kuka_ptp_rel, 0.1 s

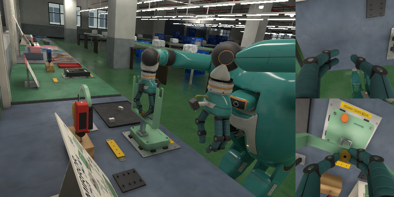R joints 102 45 -67 79 90 -95 -66, 564 -106 154, 1 -1 -100, -53 85 -1, 18, tips 0 -19 145, 12 16 146, -12 16 146. L joints 126 74 -101 97 -69 81 -46, 513 260 209, 1 0 -100, 0 -100 0, 26, tips 0 22 145, 12 -21 147, -12 -21 146. Torso joints 439. Base. Camera 863 650 483, -36 -88 -31, -93 35 9

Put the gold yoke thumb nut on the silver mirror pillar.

R: PTP_REL {A1 -0.22, A2 -0.11, A3 0.30, A4 0.09, A5 -0.28, A6 -0.20, A7 12.32}
R: GRIP(3.6)
L: PTP_REL {A1 -0.06, A2 -0.01, A3 -0.01, A4 -0.03, A5 0.00, A6 -0.03, A7 -0.03}
L: GRIP(25.9)
